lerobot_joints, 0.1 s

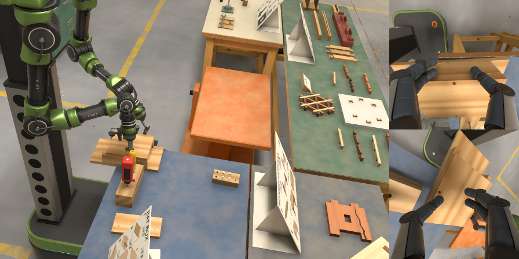R joints -24 -16 120 -18 -99 -107, 317 -95 918, -24 30 -93, -57 73 38, 39, tips 0 -29 146, 12 28 146, -12 28 147. L joints -37 -24 113 -19 -51 -141, 326 60 852, -1 -10 -100, 99 -12 1, 63, tips 0 40 146, 12 -40 146, -12 -40 147. Torso joints 738. Base. Camera 697 -1358 2108, -5 77 -64, 99 14 9
{"right_j1.pos": -24.1, "right_j2.pos": -16.3, "right_j3.pos": 119.7, "right_j4.pos": -17.6, "right_j5.pos": -98.8, "right_j6.pos": -107.2, "right_grip.pos": 31, "right_thumb_x.pos": 0.0, "right_thumb_y.pos": -29.0, "right_thumb_z.pos": 145.7, "right_index_x.pos": 11.5, "right_index_y.pos": 27.6, "right_index_z.pos": 146.4, "right_middle_x.pos": -11.5, "right_middle_y.pos": 27.6, "right_middle_z.pos": 146.6, "left_j1.pos": -36.6, "left_j2.pos": -24.4, "left_j3.pos": 112.7, "left_j4.pos": -19.2, "left_j5.pos": -51.5, "left_j6.pos": -141.3, "left_grip.pos": 50, "left_thumb_x.pos": 0.0, "left_thumb_y.pos": 40.3, "left_thumb_z.pos": 145.6, "left_index_x.pos": 11.5, "left_index_y.pos": -40.0, "left_index_z.pos": 146.3, "left_middle_x.pos": -11.5, "left_middle_y.pos": -40.3, "left_middle_z.pos": 146.5, "t1.pos": 737.5, "forward.pos": 0.0, "left.pos": 0.0, "turn_left.pos": 0.0}

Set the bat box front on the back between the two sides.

{"right_j1.pos": -24.1, "right_j2.pos": -16.3, "right_j3.pos": 119.7, "right_j4.pos": -17.6, "right_j5.pos": -98.8, "right_j6.pos": -107.2, "right_grip.pos": 31, "right_thumb_x.pos": 0.0, "right_thumb_y.pos": -29.2, "right_thumb_z.pos": 145.8, "right_index_x.pos": 11.5, "right_index_y.pos": 27.9, "right_index_z.pos": 146.4, "right_middle_x.pos": -11.5, "right_middle_y.pos": 27.7, "right_middle_z.pos": 146.2, "left_j1.pos": -35.6, "left_j2.pos": -24.8, "left_j3.pos": 113.1, "left_j4.pos": -18.3, "left_j5.pos": -51.2, "left_j6.pos": -142.7, "left_grip.pos": 57, "left_thumb_x.pos": 0.0, "left_thumb_y.pos": 45.7, "left_thumb_z.pos": 145.6, "left_index_x.pos": 11.5, "left_index_y.pos": -42.4, "left_index_z.pos": 146.3, "left_middle_x.pos": -11.5, "left_middle_y.pos": -43.2, "left_middle_z.pos": 146.5, "t1.pos": 737.5, "forward.pos": 0.1, "left.pos": -0.1, "turn_left.pos": 0.0}
